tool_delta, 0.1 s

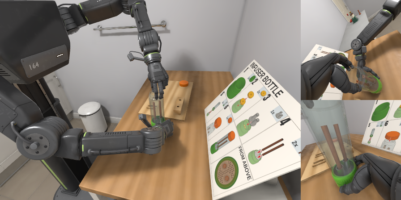R 4 453 472, -31 65 70, 92 0 40, 56, tips 13 3 105, 20 72 105, 5 71 106, -9 36 47, -19 36 42. L -2 286 477, 1 100 1, -28 -1 96, 45, tips 13 -6 105, 19 -63 105, 5 -65 105, -8 -34 50, -18 -33 45. Base. Camera 471, -5 55 83, 100 8 0

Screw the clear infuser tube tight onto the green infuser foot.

R499501500500500500485t502534494i499483498m500485497r500499500l500500500 L501501502501501557485t501466493i498520495m500519494r500500499l500500499
